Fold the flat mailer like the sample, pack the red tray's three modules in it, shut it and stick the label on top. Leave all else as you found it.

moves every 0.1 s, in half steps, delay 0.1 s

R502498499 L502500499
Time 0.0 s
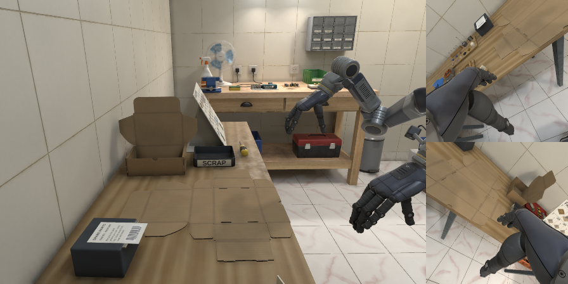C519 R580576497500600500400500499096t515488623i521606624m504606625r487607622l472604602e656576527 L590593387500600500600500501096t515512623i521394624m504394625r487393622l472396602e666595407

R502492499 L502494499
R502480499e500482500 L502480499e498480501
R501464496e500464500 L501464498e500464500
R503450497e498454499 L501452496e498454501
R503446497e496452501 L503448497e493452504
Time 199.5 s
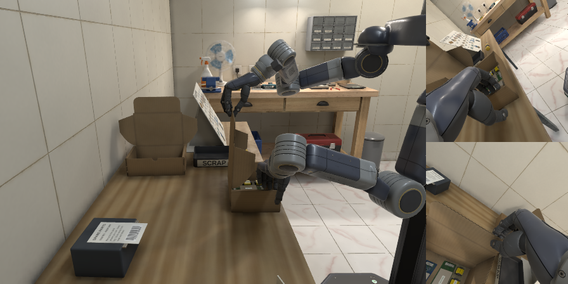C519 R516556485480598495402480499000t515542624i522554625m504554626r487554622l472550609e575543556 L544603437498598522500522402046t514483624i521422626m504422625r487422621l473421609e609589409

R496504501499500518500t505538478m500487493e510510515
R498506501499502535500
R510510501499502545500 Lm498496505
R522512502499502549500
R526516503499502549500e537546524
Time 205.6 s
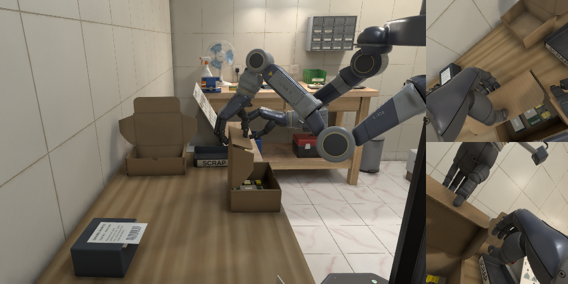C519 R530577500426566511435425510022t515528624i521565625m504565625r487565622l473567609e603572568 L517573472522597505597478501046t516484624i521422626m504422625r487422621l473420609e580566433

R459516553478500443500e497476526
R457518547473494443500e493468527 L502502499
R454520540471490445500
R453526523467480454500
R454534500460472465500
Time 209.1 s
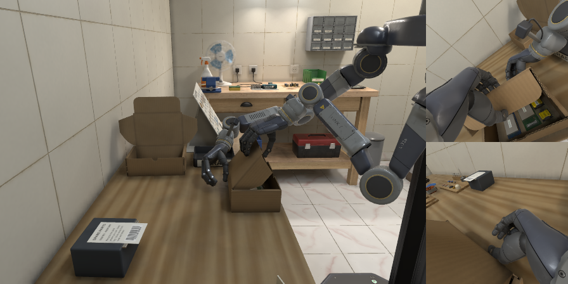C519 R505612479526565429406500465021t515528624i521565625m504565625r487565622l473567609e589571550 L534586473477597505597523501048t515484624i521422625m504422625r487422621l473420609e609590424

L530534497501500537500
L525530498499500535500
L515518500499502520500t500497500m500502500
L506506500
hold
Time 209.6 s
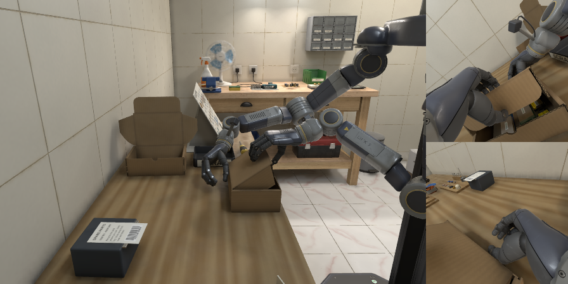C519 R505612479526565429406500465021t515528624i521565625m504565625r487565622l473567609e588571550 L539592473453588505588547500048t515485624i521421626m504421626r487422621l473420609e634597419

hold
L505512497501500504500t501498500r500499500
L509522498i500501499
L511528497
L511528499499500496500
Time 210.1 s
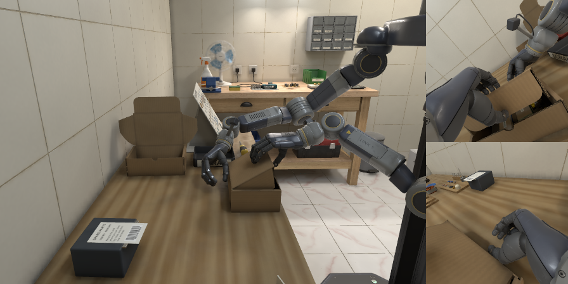C519 R505612479526565429406500465021t515529624i521565625m504565625r487565622l473567609e588571550 L540595473451587505587549500049t515486625i521422625m504421625r487421621l473420609e638597418

L517522498499498489500t500496500i500501500
Rt500500501 L521514497498498485500
L517512498498498475500
L510516501498498462500
L506518502495498457500t499501500i500501501m501506499
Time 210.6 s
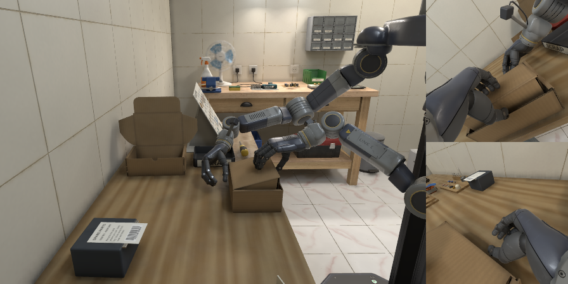C519 R505612479526565429406500465021t515529625i521565625m504565625r487565622l473567609e588571550 L544599472464593503593536501046t516481625i521422625m504418626r487421621l473420609e637597418

L506520502496500462500t499503500m501507499
L506522500495500470500t499504500m500508499
L508526500495500478500t499506500m500509498
L508524500498500485500t498508500m500510498
Lt498510501m500508499
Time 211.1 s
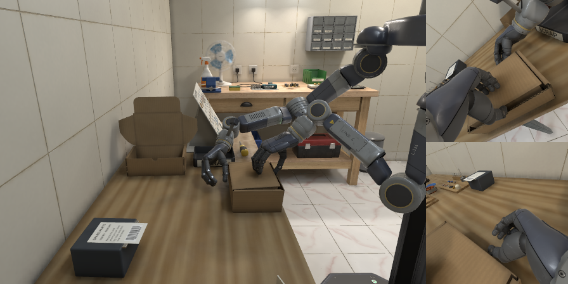C519 R505612479526565429406500465021t515529625i521565625m504565625r487565622l473567609e588571550 L544601472486599500599514501042t516477623i521421626m504420625r487421621l473420609e622595421

Lt500506500i500502499m500499500
Lt501500500m500495501
R499494504 L502500499
R495466528 L504464499m500497501e467490502
R492434556 L503422495500502500500m500498501
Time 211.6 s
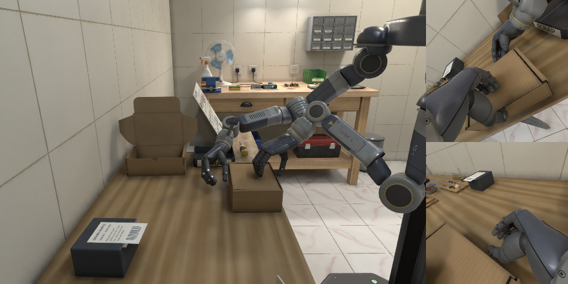C519 R504611480526565429406500465021t515529625i521565625m504565625r487565622l473567609e588571550 L545602472490599500599510501049t515486624i521422625m504423625r487421621l473420609e622595421

R497418567 L504404478499508502500
R507416568e505474551 L505414456501516502500t500496500i500504500m500504500r500504500l500503500
R516418566501498502500e511474553 L507442427503526505500t500488500i500510500m500511500r500511500l500510500
R524424566505496505500e520478551 L508470405502534507500t501490499i500504500m500502499r500506500l500505500
R542436567513494514500e536488553 L510486397502538507500t500499500m500502500r500502500l500501500
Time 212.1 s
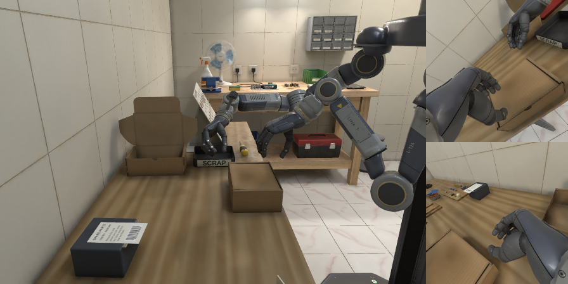C519 R504592496526566429406499465021t515529625i521565625m504565625r487565622l473567609e591565562 L546583464487599502599513489040t515481624i521426625m504426625r487425622l473423609e614593420

R559452567519490522500e552498555 L509492395504538507500t500498500i500503500m500504500r500503500l500503500
R574468565523488529500e567508553 L509494395504538507500t500499501i500503501m500504501
R583482561528486534500e579516547 L508494397502538509500i500504500m500504500
R588488558532484537500e585520539 L508494397502540509500t501491498i500504499m500503499
R589490556532484537500e587520529 L508494397502540507500t502477493i500512497m500508498
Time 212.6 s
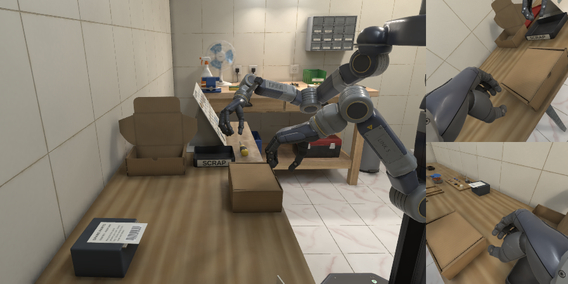C519 R523581517512585448413484454021t515529625i521565625m504565625r487565622l473567609e607566577 L548580433482598511586521453028t515475624i521432625m504432625r487432622l473430609e626595414

R589490556532484537500e592522520 L508494397504540507500t500495499i500502500m500501500
R591492557532484535500e596524511 L506494405504536507500t499507502i500497501m500498501
R591494557532484535500e599524499 L506496439503522505500
R583494555530484535500e596522490 L503498480499508502500
R551496534517488521500
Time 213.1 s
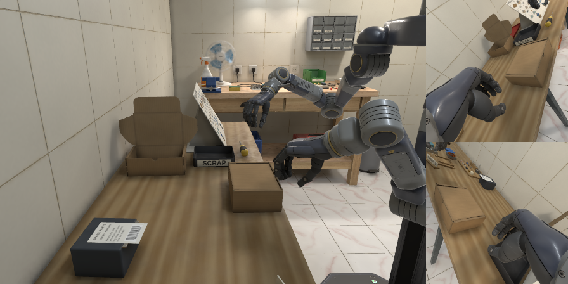C519 R543579532488596473426473438021t515529625i521565625m504565625r487565622l473567609e634572581 L549579411481596520568528433023t515471624i521434625m504433625r487432622l473430609e620593405

R517500513
L500500500500500500500
R499500498
R502498499502500501500 B501500499
B508497493
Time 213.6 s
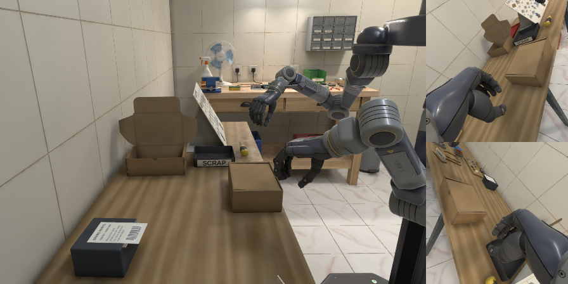C519 R549579537481596480432472432021t515529625i521565625m504565625r487565622l473567609e641574580 L549579411481596520568528432026t515474624i521433625m504433625r487432622l473430609e620593405

B521493483
B534488473
B541486467
B541486468
B533489474
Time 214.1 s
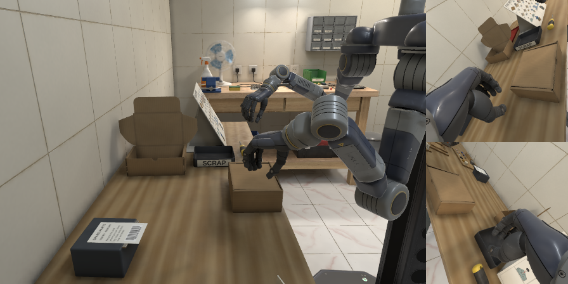C519 R540579552479596482426472438021t515529625i521565625m504565625r487565622l473567609e636574586 L529579427482596521562528426026t515474624i521433625m504433625r487432622l473430609e603593412

B518494485
hold
hold
hold
hold
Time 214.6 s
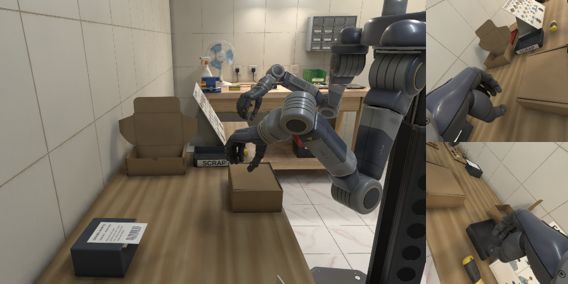C519 R538578558477596483424472441021t515529625i521565625m504565625r487565622l473567609e634574590 L522579433483596522559528424026t515474624i521433625m504433625r487432622l473430609e591593419

hold
hold
hold
hold
hold
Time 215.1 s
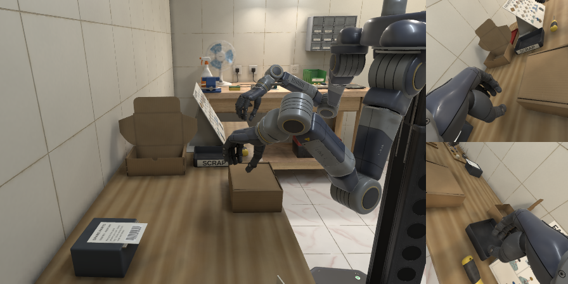C519 R537579558478596483424472441021t515529625i521565625m504565625r487565622l473567609e633574590 L521579434483596522559527424026t515474624i521433625m504433625r487432622l473430609e591593418

hold
L475502469502482507500
L450502437507462512500
L443502425509456515500
L444502423508454517500
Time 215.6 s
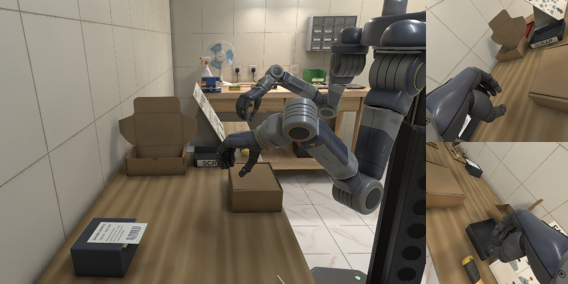C519 R537579558478596483424472441021t515529625i521565625m504565625r487565622l473567609e633574590 L515579427476595521567532433026t515474624i521433625m504433625r487432622l473430609e592593419

L443502425508454517500
L443502427506454516500
L443504427506454516500
L442506429508456517500
L439512432509458521500
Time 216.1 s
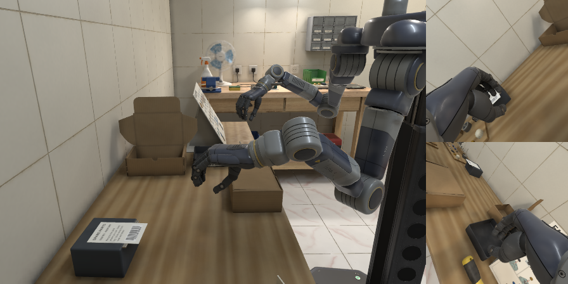C519 R537579558478596483424472441021t515529625i521565625m504565625r487565622l473567609e633574590 L497580405454588512583548472026t515474624i521433625m504433625r487432622l473430609e593594420

L436520438508462525500
L438542461506474533500
L445560481504486538500
L469546492502492525500
L491518496
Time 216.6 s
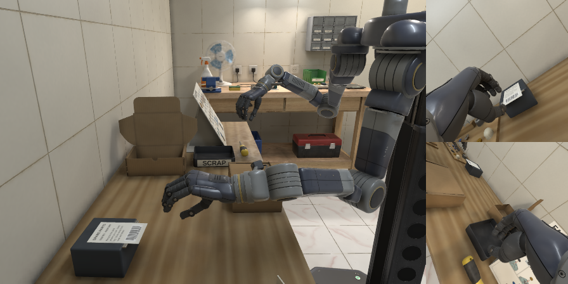C519 R537579558478596483424472441021t515529625i521565625m504565625r487565622l473567609e633574590 L480590393431572505572569496026t515474624i521433625m504433625r487432622l473430609e596595424

hold
hold
L482524504500500515500
L464550505501500527500
L456560501503498528500e478496507
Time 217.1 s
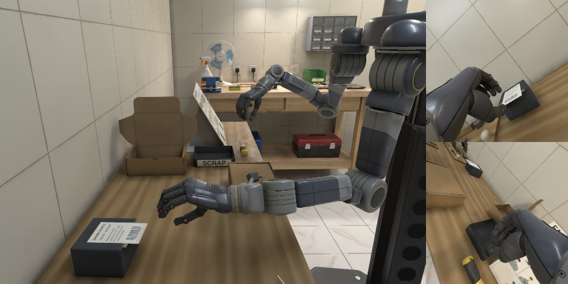C519 R537579558478596483424472441021t515529625i521565625m504565625r487565622l473567609e633574590 L478592394427568504568573496026t515474624i521433625m504433625r487432622l473430609e597595425

L453550498502498525500
L454532502499498518500
L461514500499498512500
L463504501500500508500
L463502501500500506500
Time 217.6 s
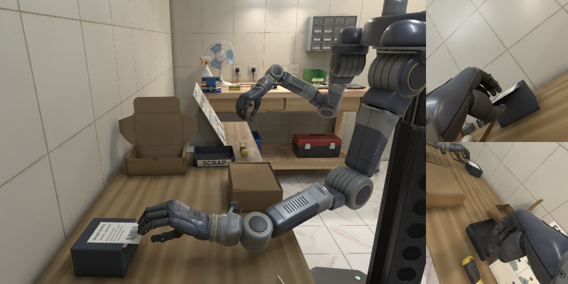C519 R537579558478596483424472441021t515529625i521565625m504565625r487565622l473567609e633574590 L464603394415552504552586498026t515474624i521433625m504433625r487432622l473430609e589593425

L475500502
hold
hold
L502498499t500497500i500502500m500503500r500502500l500503500
Lt500495500i500504500m500505500r500505500l500505500
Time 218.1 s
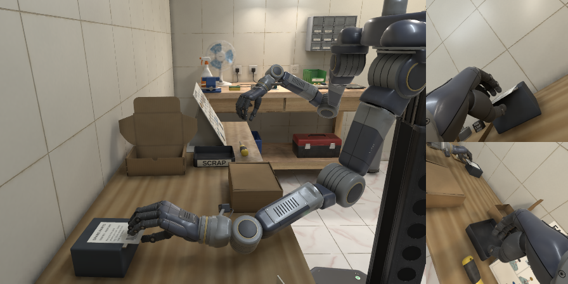C519 R537579558478596483424472441021t515529625i521565625m504565625r487565622l473567609e633574590 L459604394414550504550587498026t515474624i521433625m504433625r487432622l473430609e583591424

Lt500495500i500504500m500505500l500505500
Lt500495500i500504500m500506500r500505500l500505500
L502498501t500496500i500504500m500505500r500505500l500505500
Lt500496500i500504500m500506500r500505500l500506500
Lt500496500i500505500m500506500r500505500l500506500
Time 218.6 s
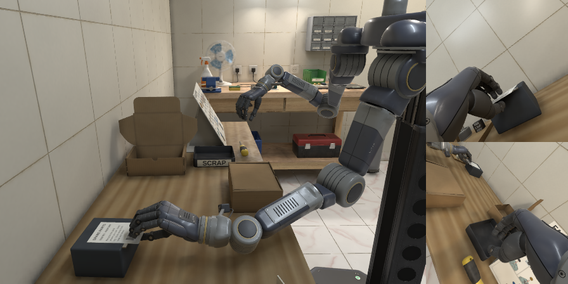C519 R537579558478596483424472441021t515529625i521565625m504565625r487565622l473567609e633574590 L459604394414550504550587498012t515467624i521439625m504441626r487440622l473438609e583591424

Lt500496500i500505500m500506500r500505500l500506500
Lt500496500i500505500m500506500r500505500l500506500
Lt500496500i500505500m500501499r500505500
Lt500494500i500505500r500504500
Lt500497499i500501500m500504499r500506500l500504500
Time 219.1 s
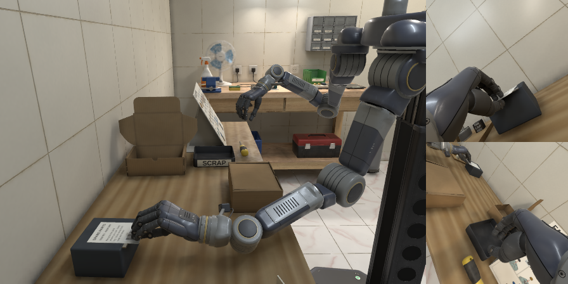C519 R537579558478596483424472441021t515529625i521565625m504565625r487565622l473567609e633574590 L459603394413550504550587498003t515463625i521446626m504445626r487447622l473446610e583591424

Lt501492497i500503498m500506498
Lt501486495i499506497m500507498r501503499
Lt502483494r501503499
Li500505498r501504498l500501500
Lt502486495i500506498m500507497
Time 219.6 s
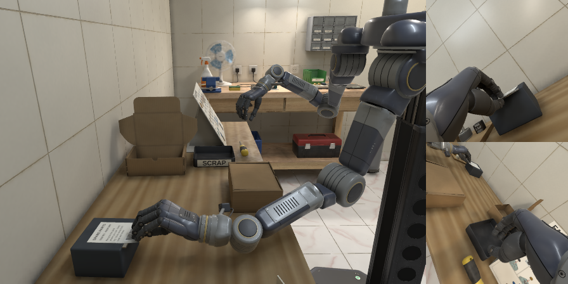C519 R537579558478596483424472441021t515529625i521565625m504565625r487565622l473567609e633574590 L459603394413550503550587497000t515460624i520447625m504447626r487449623l473450610e583591424

Lt501487495
hold
hold
L499492498
L494474498
L488456499
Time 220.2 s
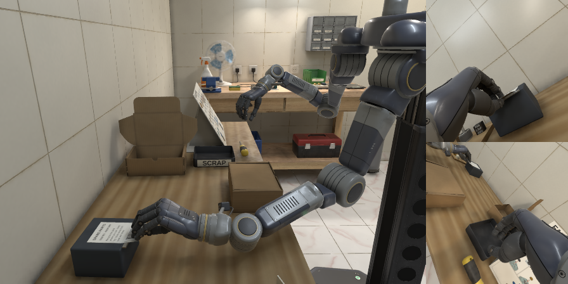C519 R537579558478596483424472441021t515529625i521565625m504565625r487565622l473567609e633574590 L459602394413550504550587497000t515460624i521448625m503448626r487450622l473450610e583591424

L484444500
L486434498
L492426500501500498500
L504414499501500496500
L517404498501500496500
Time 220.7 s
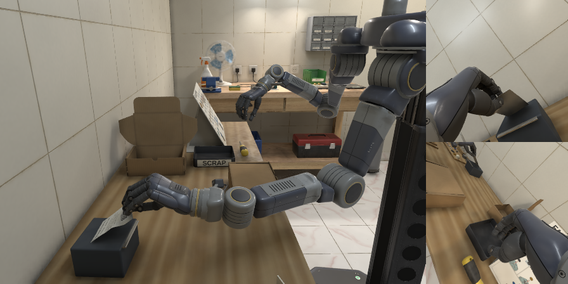C519 R537579558478596483424472441021t515529625i521565625m504565625r487565622l473567609e633574590 L455585395414551504551586498000t515459623i521448625m503449626r488453621l473450610e581590422

L517432498501500496500
L508474500501500498500
L502496501
hold
hold
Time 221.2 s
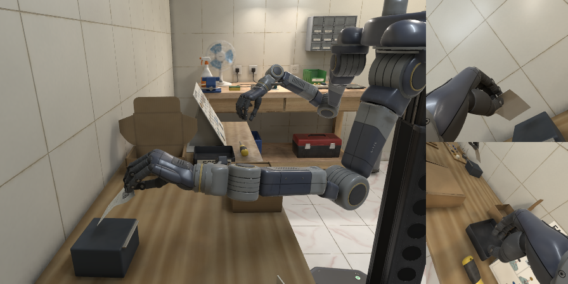C519 R537579558478596483424472441021t515529625i521565625m504565625r487565622l473567609e633574590 L457574394415553504553585498000t515459623i521448625m503449626r488453621l473450610e582590419

B493499507
B479498520
B464496533
B456495539
B457495538
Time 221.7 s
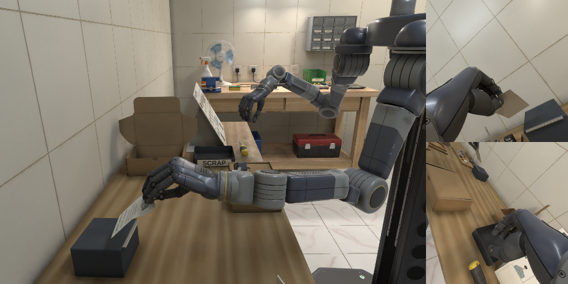C519 R540579553479596482427473437021t515529625i521565625m504565625r487565622l473567609e636574589 L469575385416554499554584501000t515459623i521448625m503449626r488453621l473450610e594590416

Lt501489496i499506497m501504498 B467496529
B484498515
hold
hold
hold
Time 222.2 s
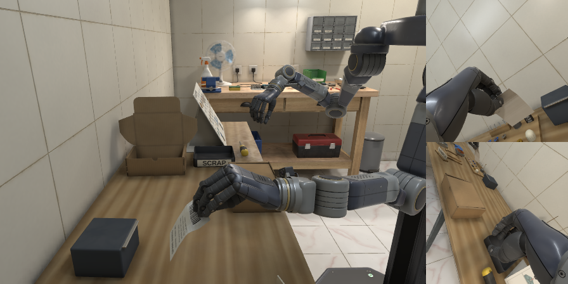C519 R550578544480596480433472431021t515529625i521565625m504565625r487565622l473567609e640574589 L495573370415553492552585505000t515459623i520447625m504449626r488453621l473450610e614589412

hold
hold
hold
hold
Lt500490497
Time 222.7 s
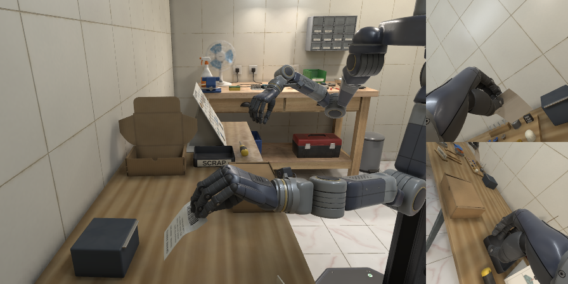C519 R550579544480596480433472431021t515529625i521565625m504565625r487565622l473567609e640574589 L494573370415553492553585505000t515459623i520447625m504449626r488453621l473450610e614590412

hold
R501498496t500498500i500502500m500502500r500502500l500502500 L503498503
R488502466504490499500t500496500i500504500m500504500r500504500l500504500 L518494536500502492500
R467508427509480498500 L534492577500502484500
R455512405511474497500m500502500l500502500 L542490600501502480500
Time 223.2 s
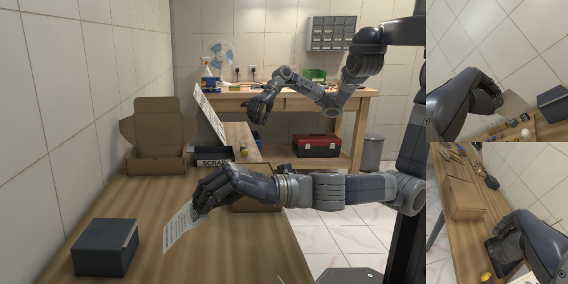C519 R548579541481596481435473429024t515527625i521566625m504566625r487567622l473569609e637573589 L495574373417555492555583505000t515458624i520447625m504448626r488453621l473450610e615590413

R453510403511474497500e390464502 L543490604504502478500
R456510401509474496500e389460491 L543492602504502478500
R456510400509474496500 L544494600501502480500
R456510400511474497500 L544494599501502482500
R454508401511472497500 L544496599502502486500
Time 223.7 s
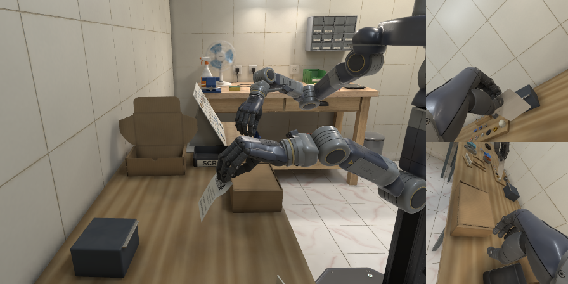C519 R535583515490599487454484413028t515525625i521569626m504569625r487569622l473571609e608564588 L506572402429570495570571505000t515458624i520447625m504448626r488453621l473450610e624595424

R454510401511472497500 L546500601502502492500
R454510401511474499500e406458426 L545504603
R456510401509474498500e415456416 L546506601501502504500
R457510404509474496500e424458404 L546508601500504508500
R472506435507482498500 L546512601501504513500
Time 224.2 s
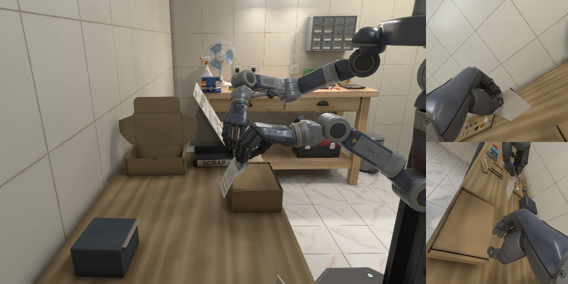C519 R522586489496600496477495403028t515525625i521569626m504569625r487569622l473571609e581553569 L518573429433574496574567504000t515458624i520447625m504448626r488453621l473450610e636597429

R490502475 L546514601500502516500
L548514601499502520500
L548514601498502522500
R501498502 L546516601498502522500
L543516598500502523500
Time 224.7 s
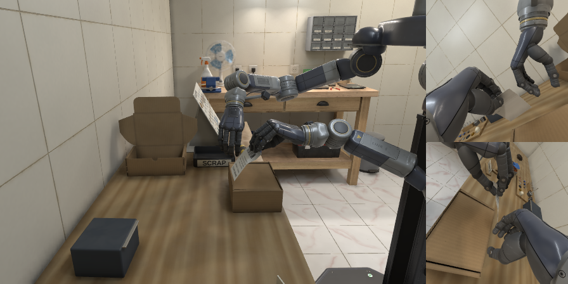C519 R519587481497600499485498401028t515525625i521569626m504569625r487569622l473571609e575549560 L531576457422562497562578502000t515458624i520447625m504448626r488453621l473450610e652596426

L532510568502502517500
L515502529
hold
hold
hold
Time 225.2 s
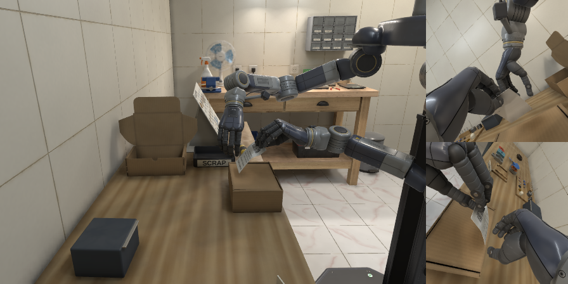C519 R518587481497600499485498401028t515525625i521569626m504569625r487569622l473571609e575549560 L537578472415553498553585501000t515458624i520447625m504448626r488453621l473450610e653596424

hold
L501498498
L501498496
hold
L502498499
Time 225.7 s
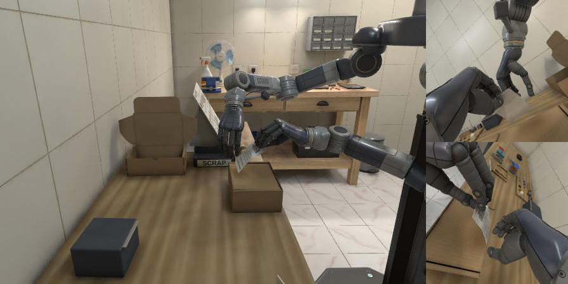C519 R518587481497600499485498401028t515525625i521569626m504569625r487569622l473571609e575549560 L537578471415553498553585501000t515458624i520447625m504448626r488453621l473450610e653596424

Lt499491496i500508497
hold
L502506501
L504530499
R505506489 L511552499500502500500
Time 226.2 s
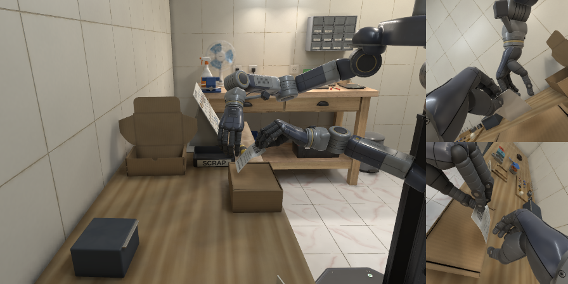C519 R518587481497600499485498401028t515525625i521569626m504569625r487569622l473571609e575549560 L537579471415553498553585501000t515459623i520448625m504448626r488453621l473450610e653596424

R516524463 L519560499499502496500
R525542444 L525558500500500492500
R529556454499502502500 L525556500501500488500
R525562476 L521550499501500488500
R517552492e511522499 L512528501500500494500
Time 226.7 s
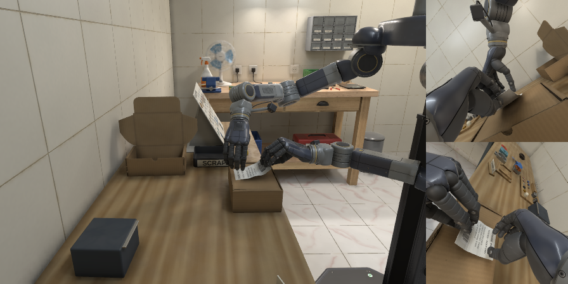C519 R523597471497600499484498401028t515525625i521569626m504569625r487569622l473571609e575554556 L542595471419559499559581501000t515459623i520448625m504448626r488453621l473450610e659594422

R508536500 Lt500494498i500504498m500503498
R503520503 Lt500498500i500501500m500501500
R502520501 L501500498t500501500i500499500m500499500r500499500l500499500
Lt500502500i500497500m500498500r500497500l500497500
Lt500503500i500496500m500496500r500496500l500496500
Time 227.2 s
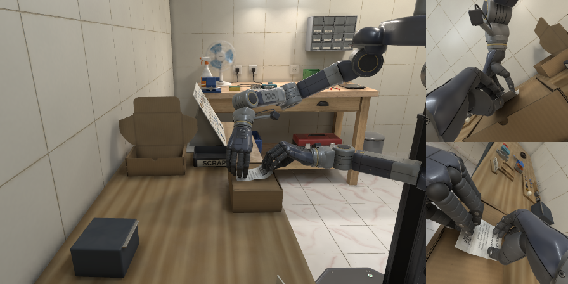C519 R524601470496600499484498401028t515525624i521569626m504569625r487569622l473571609e577556556 L543597472420560499560580501000t515460624i521447625m504448626r488453621l473450610e660594422

Lt500506500i500494500m500493500r500492500l500494500
Lt500508500i500494501m500492500r500492500l500488500
Lt500509500r500491501
Rt500501500 Lt500507501r500492501
Lt500505500i500499500
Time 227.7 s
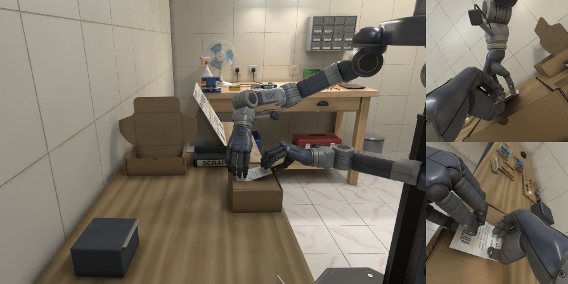C519 R524601470497600499484498401029t515525624i521569625m504569625r487569622l473571609e576556555 L543598471420560499560580501015t515469624i521440625m504439626r488442621l473437610e660594422

Lt500503500
hold
L506498500501500496500t500501500
Ri501499500 L523496500501500488500t500499500
L537492499501500482500
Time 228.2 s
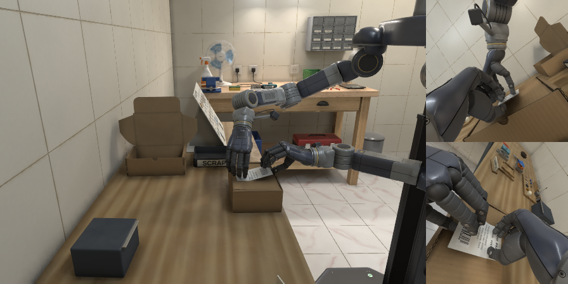C519 R524601470497600499484498401029t516525624i521569625m504569625r487569622l473571609e576556555 L543598471421562499562579501019t516472624i521439625m503438626r488438621l473436610e660594422

L543488501500500475500t499499500
Rt496501500 L537486499499500471500t499497500
Rt496501500 L529486499499500471500
Rt496501500 L523488500500500475500
Rt495501500 L512494501500500485500
